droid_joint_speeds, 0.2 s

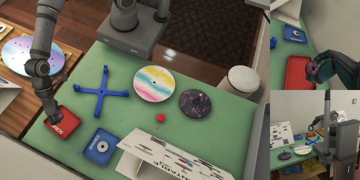R joints 45 62 53 79 -29 31 -34, 616 -26 79, 0 0 -100, 83 56 0, 36, tips 13 14 104, 19 63 105, 3 63 105. Torso joints 577. Base. Camera 759 361 851, -44 -18 -88, -42 91 3

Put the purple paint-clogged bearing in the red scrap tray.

[-0.04, 0.10, -0.05, -0.11, 0.00, 0.00, -0.01, 0.73, 0.000, 0.000, 0.000, 0.000, 0.000, 0.000, 0.000, 0.000, 0.000, 0.000, 0.000, 0.000, 0.00]
